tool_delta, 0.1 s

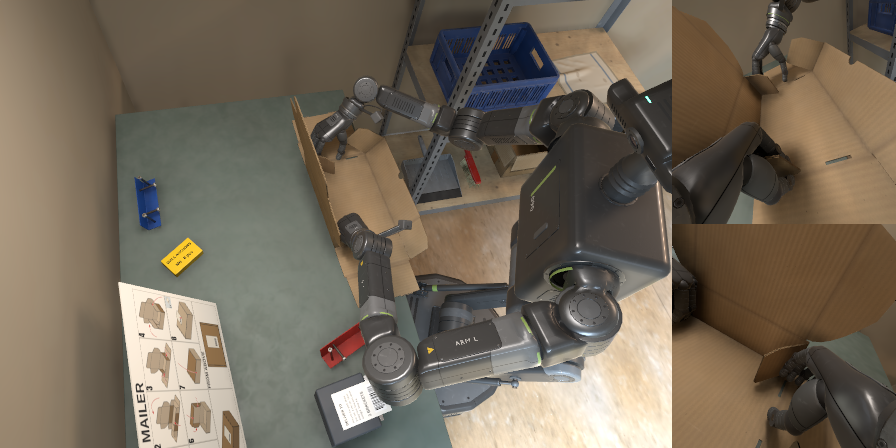R 83 1130 802, 0 95 -32, -91 -13 -40, 48, tips 15 16 124, 21 78 126, 4 79 125, -12 79 122, -27 81 109. L 161 1142 558, 15 98 11, 49 2 -87, 0, tips 12 -30 123, 20 -42 123, 4 -45 124, -13 -49 121, -25 -51 110. Base. Camera 1960, 8 88 46, 100 -9 0

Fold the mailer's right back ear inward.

R459499483509490497501t500499500i500500500m499500500r500500500l500500500 L496505513498503498500t504488497i500503499m500502498r500501500l498503499 B500500500
